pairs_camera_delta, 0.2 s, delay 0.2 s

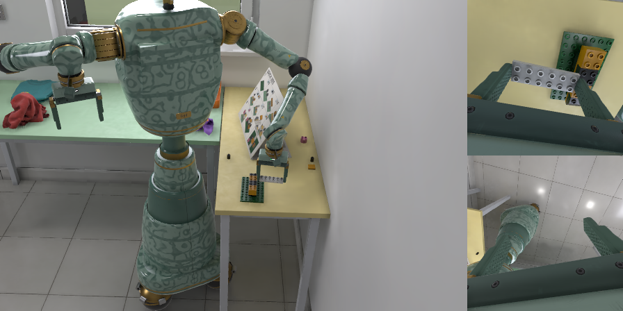R -449 -103 1373, -2 82 57, -91 22 -35, 110. L 153 89 1894, -2 82 57, -99 -10 12, 95. Base. Camera 1233, 2 -82 -57

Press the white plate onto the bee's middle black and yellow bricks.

R: position x=+0 y=+0 z=+0 | L: position x=-61 y=-13 z=+17 rotation rx=+0.2 ry=-3.7 rz=-2.4 grip=-10 | base forward=+0 left=+0 turn_left=+0.0
